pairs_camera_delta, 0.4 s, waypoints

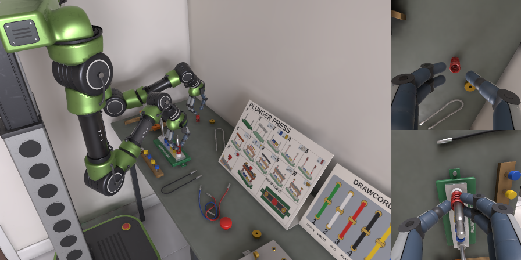R -72 62 1350, 2 84 54, -87 28 -41, 11, tips 0 -14 145, 12 15 146, -12 12 146. L 12 -106 1611, 4 82 57, 76 -39 52, 30, tips 0 24 146, 12 -23 147, -12 -23 146. Base. Camera 1679, -4 -82 -57

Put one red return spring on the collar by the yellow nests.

R: position x=+0 y=+0 z=+0 grip=+8 thumb thumb_x=+0 thumb_y=-5 thumb_z=+0 index index_x=+0 index_y=+5 index_z=+0 middle middle_x=+0 middle_y=+5 middle_z=+0 | L: position x=+3 y=+23 z=+17 rotation rx=-0.1 ry=+0.0 rz=+0.1 grip=-4 thumb thumb_x=+0 thumb_y=-2 thumb_z=+0 index index_x=+0 index_y=+1 index_z=+0 middle middle_x=+0 middle_y=+2 middle_z=+0 | base forward=+0 left=+0 turn_left=+0.0
